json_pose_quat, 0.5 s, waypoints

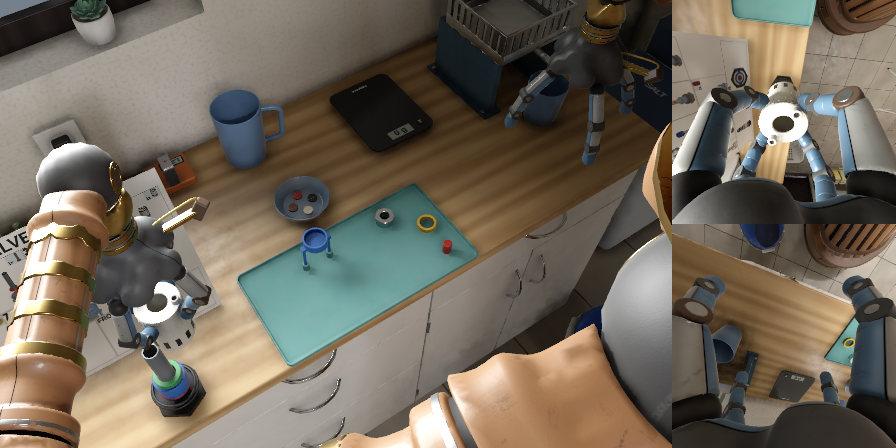R 424 -421 217, 0 0 -100, 64 77 0, 195, tips 0 -110 179, 109 0 179, 0 109 179, -109 0 179. L 627 364 284, 0 0 -100, -81 -59 1, 60, tips 0 40 178, 41 -1 178, -1 -39 178, -38 0 178. Camera 131 458 1050, 43 -39 -81, -72 -69 -5
{"right": {"position": [0.424, -0.421, 0.217], "rotation": [0.001, -0.341, -0.940, -0.002], "gripper": 0.195, "thumb": [0.000, -0.110, 0.179], "index": [0.109, 0.000, 0.179], "middle": [0.000, 0.109, 0.179], "ring": [-0.109, 0.000, 0.179]}, "left": {"position": [0.627, 0.364, 0.284], "rotation": [0.003, 0.891, -0.454, 0.000], "gripper": 0.060, "thumb": [0.000, 0.040, 0.178], "index": [0.041, -0.001, 0.178], "middle": [-0.001, -0.039, 0.178], "ring": [-0.038, 0.000, 0.178]}}

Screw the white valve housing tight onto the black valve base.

{"left": {"position": [0.637, 0.407, 0.287], "rotation": [-0.001, 0.893, -0.449, -0.002], "gripper": 0.045, "thumb": [0.000, 0.010, 0.164], "index": [-0.001, 0.001, 0.155], "middle": [0.000, 0.002, 0.155], "ring": [0.002, -0.001, 0.155]}}
